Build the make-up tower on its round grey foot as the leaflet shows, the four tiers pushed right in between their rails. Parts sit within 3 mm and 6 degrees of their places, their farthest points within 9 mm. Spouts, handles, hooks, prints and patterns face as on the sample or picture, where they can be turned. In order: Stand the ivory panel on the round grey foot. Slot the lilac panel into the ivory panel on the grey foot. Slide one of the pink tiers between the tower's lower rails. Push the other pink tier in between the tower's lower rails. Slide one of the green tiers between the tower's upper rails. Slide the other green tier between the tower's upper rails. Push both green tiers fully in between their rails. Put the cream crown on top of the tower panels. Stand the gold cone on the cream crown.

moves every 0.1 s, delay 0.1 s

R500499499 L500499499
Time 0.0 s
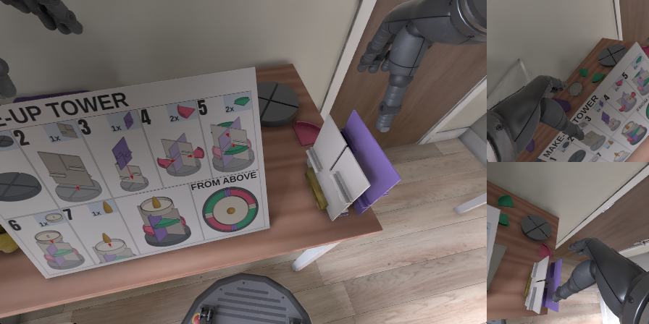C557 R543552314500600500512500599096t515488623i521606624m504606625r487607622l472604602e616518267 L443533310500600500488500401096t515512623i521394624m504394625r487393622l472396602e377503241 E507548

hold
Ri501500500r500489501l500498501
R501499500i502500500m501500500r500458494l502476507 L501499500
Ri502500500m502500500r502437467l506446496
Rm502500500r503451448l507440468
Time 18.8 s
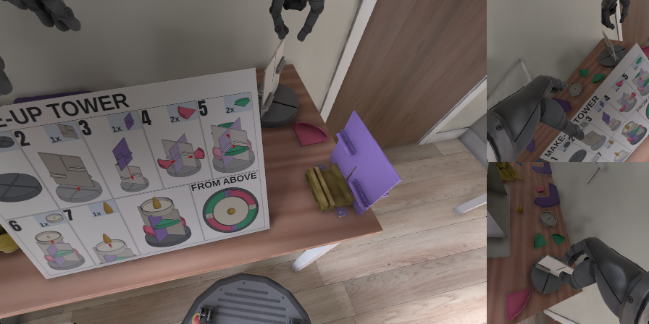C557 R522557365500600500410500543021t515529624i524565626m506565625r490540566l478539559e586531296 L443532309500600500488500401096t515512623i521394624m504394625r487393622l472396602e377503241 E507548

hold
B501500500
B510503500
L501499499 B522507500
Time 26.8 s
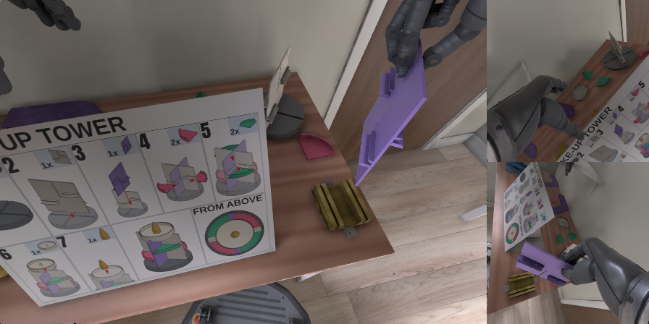C557 R550541317493599492414498552000t515539624i525551626m506553625r490542556l478542551e623531263 L443532309500600500488500401096t515512623i521394624m504394625r487393622l472396602e377502241 E507548

R495479514498521501500 L500499499
R494481515498521501500e492483504
R494483516498521502500e493483502
R493485516498520502500
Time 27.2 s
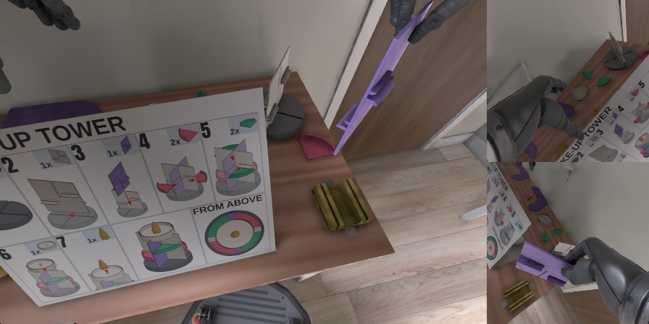C557 R548534323488599492433498574000t515539624i525551626m506553625r490542556l478542551e620525265 L443532309500600500488500401096t515512623i521394624m504394625r487393622l472396602e377502241 E507548

R493488518498520502500
R492491520499521502500
R491494522499521503500
R490496523499521503500t505524490i495486494
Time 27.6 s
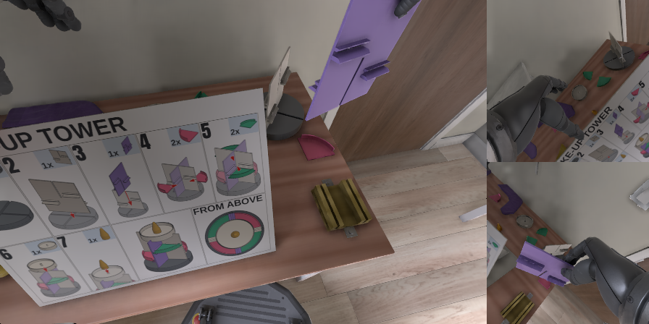C557 R544531332483598493456499590000t515539624i525551626m506553625r490542556l478542551e616520268 L443532309500600500488500401096t515512623i521394624m504394625r487393622l472396602e377502241 E507548

R490499524499521503500
R490500524500521503500
R491501524500521503500
R490501524500521503500e484487509
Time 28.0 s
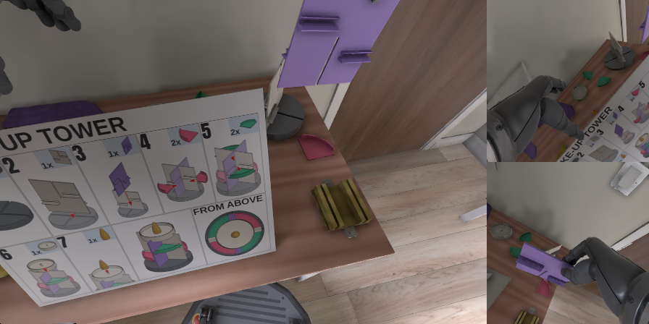C557 R540531342478597498484499599000t516539624i525551626m506553625r490542556l478542551e611517273 L443532309500600500488500401096t515512623i521394624m504394625r487393622l472396602e377502241 E507548

R490502524500521503500
R490503523501521503500
R490506523501521503500
R491507522501520503500
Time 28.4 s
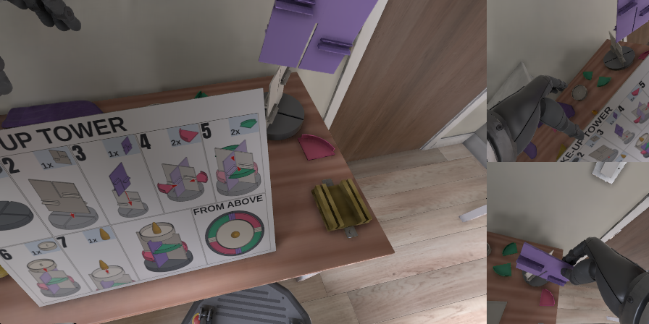C557 R536533352474596505513498599000t516539624i525551626m506553625r490542556l478542551e604512277 L443532309500600500488500401096t515512623i521394624m504394625r487393622l472396602e377502241 E507548

R492509520501519502500
R493511518501517502500
R494511513500512502500
R497510507500507501500
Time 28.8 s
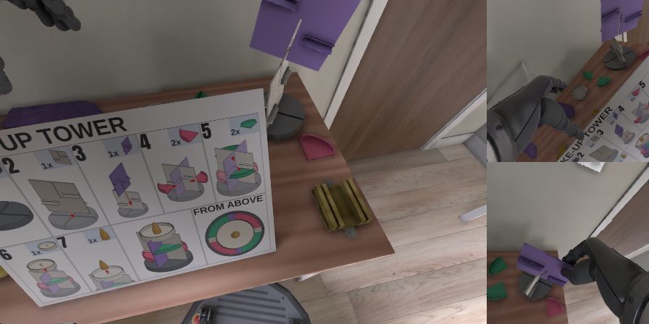C557 R533536359473596511533498594000t516539624i525551626m506553625r490542556l478542551e598511281 L443532309500600500488500401096t515512623i521394624m504394625r487393622l472396602e377502241 E507548

R500507501
R501503499501501500500
Ri494485493
hold
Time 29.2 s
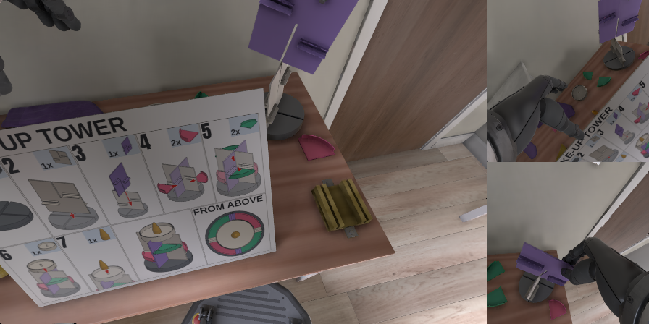C557 R532539360473596512537498593000t516539624i525551626m506553625r490542556l478542551e596512282 L443532309500600500488500401096t515512623i521394624m504394625r487393622l472396602e377502241 E507548

hold
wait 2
R502498498
R502497497
hold
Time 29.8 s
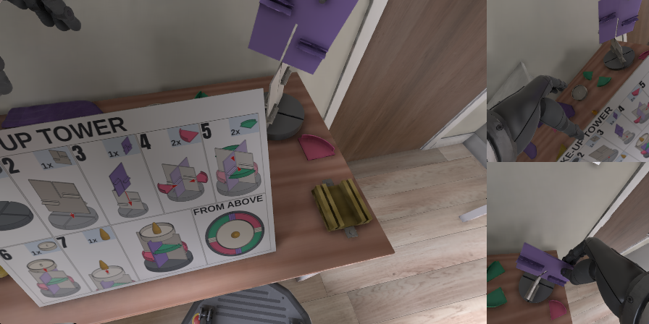C557 R532539360473596512537498593000t516538624i525551626m506553625r490542556l478542551e597512282 L443532309500600500488500401096t515512623i521394624m504394625r487393622l472396602e377502241 E507548

hold
hold
Rt506525489l501498502
Ri495487494
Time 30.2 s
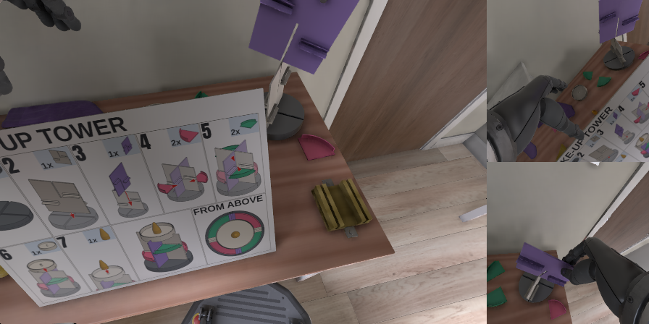C557 R532539360473596512537498593000t516538624i525551626m506553625r490542556l478542551e597512282 L443532309500600500488500401096t515512623i521394624m504394625r487393622l472396602e377502241 E507548

Rr500501499
Rt505525489l501498501
hold
Rl502499501
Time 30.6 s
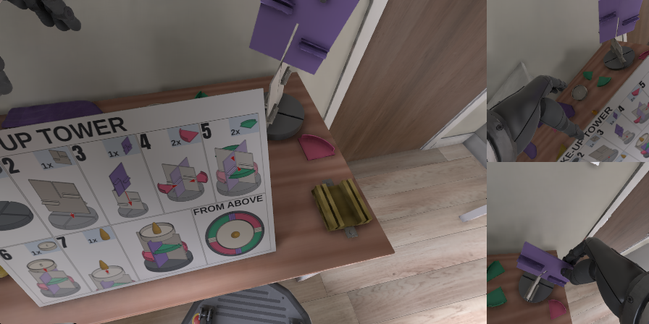C557 R532539360473596512537498593000t516539624i525551626m506553625r490543556l480538553e597512282 L443532309500600500488500401096t515512623i521394624m504394625r487393622l472396602e377502241 E507548

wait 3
R501501499500502500500
R501502498501505500500e498496499
R501503498501506500500
R501502498501505500500
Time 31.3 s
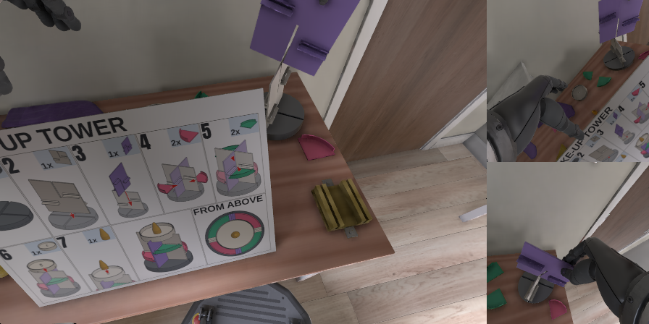C557 R532540360474596514542497591000t516539624i525551626m506553625r490543556l480538554e596511282 L443532309500600500488500401096t515512623i521394624m504394625r487393622l472396602e377502241 E507548

R501502498501503500500
hold
R502499499500501500500
R502498499
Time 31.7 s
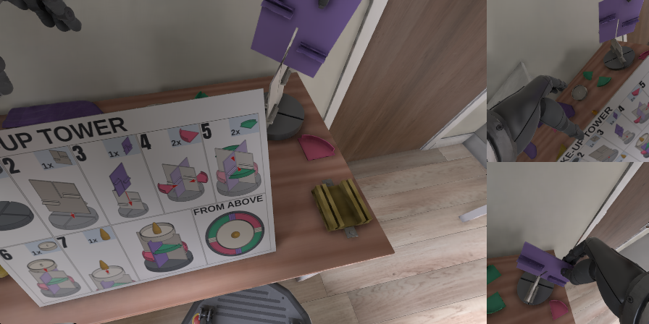C557 R533541360475595516544497590000t516539624i525551626m506553625r490543556l480538554e596511282 L443532309500600500488500401096t515512623i521394624m504394625r487393622l472396602e377502241 E507548

hold
R500499498
R501501498
R501504499
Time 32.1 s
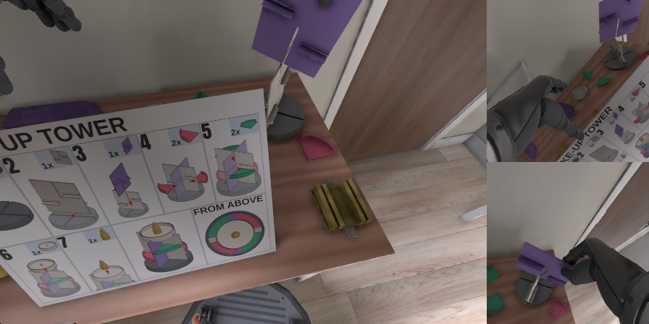C557 R533541360475596516544497590000t516539624i525551626m506553625r490543556l480538554e596511282 L443532309500600500488500401096t515512623i521394624m504394625r487393622l472396602e377502241 E507548

R502505499500500499500
R500504499
R498501500
R495500501
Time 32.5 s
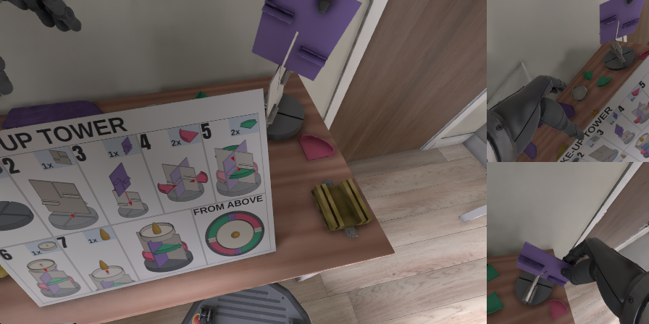C557 R533543360476596515544497590000t516539624i525551626m506553625r490543556l480538554e596512282 L443532309500600500488500401096t515512623i521394624m504394625r487393622l472396602e377502241 E507548

R495499501
R495499501
R495499501
R495499501
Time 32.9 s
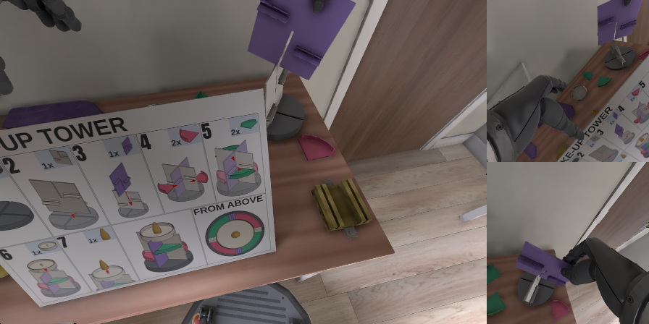C557 R530543361476596516544497590000t515539624i525551626m506553625r490543556l480538554e594511284 L443532309500600500488500401096t515512623i521394624m504394625r487393622l472396602e377502241 E507548

R495500501
R494500502500500499500
R492500503499500496500
R488499504497499492500
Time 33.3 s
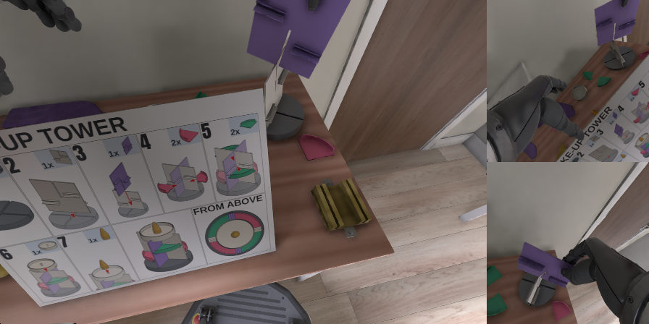C557 R528542362478596515545496589000t515539624i525551626m506553624r490543556l480538554e590511285 L443532309500600500488500401096t515512623i521394624m504394625r487393622l472396602e377502241 E507548

R483497506495499488500
R479498507493500485500e455488511
R478500508493500484500e450489511
R482503506495500487500
